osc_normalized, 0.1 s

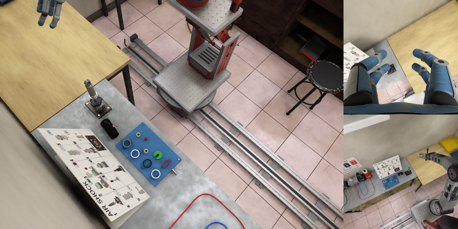R 712 -178 1232, 54 -17 -83, -45 -89 -11, 56, tips 18 -38 147, 18 34 147, -18 34 147, -18 -34 147. Base. Camera 917 601 1907, -34 -27 -90, -70 71 6

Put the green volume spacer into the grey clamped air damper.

[0.044, 0.117, -0.084, -0.011, -0.021, 0.058, 0.16, 0.000, -0.007, -0.006, 0.000, 0.000, 0.000, 0.000, 0.000, 0.000, 0.000, 0.000, 0.000, 0.000, 0.000, 0.000]
